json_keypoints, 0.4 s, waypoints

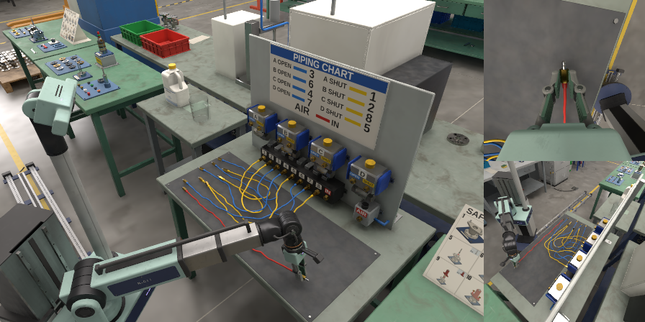R 678 304 48, 24 -9 -97, -35 -94 0, 14. Base. Camera 750 -449 1125, -27 75 -61, 95 31 -4
{"arm": {"points": [648.7, 315.1, 164.3, 683.9, 320.3, 48.4, 671.8, 288.0, 48.4]}, "base": [0.0, 0.0, 0.000]}

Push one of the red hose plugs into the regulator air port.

{"arm": {"points": [669.9, 350.7, 219.1, 702.0, 359.8, 103.4, 701.6, 339.8, 103.5]}, "base": [-0.1, 0.0, 0.000]}
